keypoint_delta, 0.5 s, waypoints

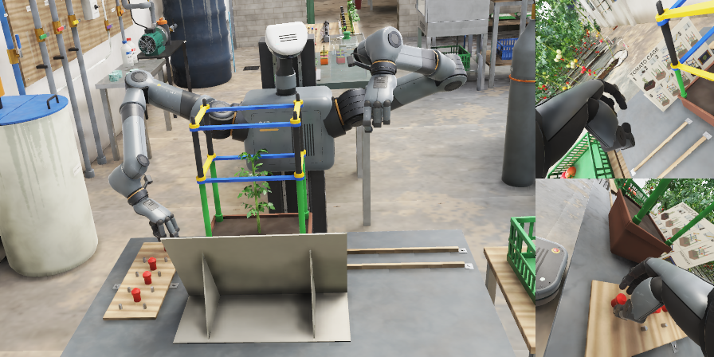R -377 861 1552, 5 100 -2, 83 -5 -55, 31, tips 17 23 124, 26 70 125, 6 71 125, -13 40 67. L 228 510 1404, 1 100 0, 27 0 96, 14, tips 17 -25 107, 26 -68 109, 6 -43 75, -13 -40 67. Base. Camera 910, -3 40 91, 100 8 0

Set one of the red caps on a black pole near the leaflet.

R499509499515500492486502512t500509500i499490500m500491500r500500499 L500500500501500504498500495t500501500i500500500m500500499r500500499 B500500500
